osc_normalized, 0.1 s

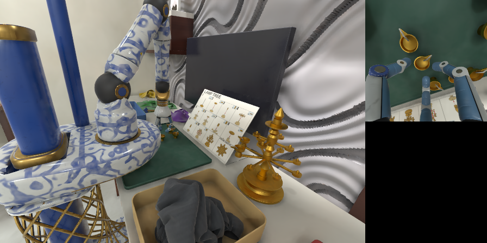R 313 194 846, 0 1 -100, 84 54 0, 43, tips 0 -43 147, 20 12 146, -20 11 146. Base. Camera -2 -592 1255, 45 80 -39, 88 -48 4

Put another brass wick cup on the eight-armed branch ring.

[0.002, -0.003, -0.010, 0.000, 0.000, 0.000, 0.39, 0.000, 0.000, 0.000, 0.000, 0.000, 0.000, 0.000, 0.000, 0.000, 0.000, 0.000, 0.000]
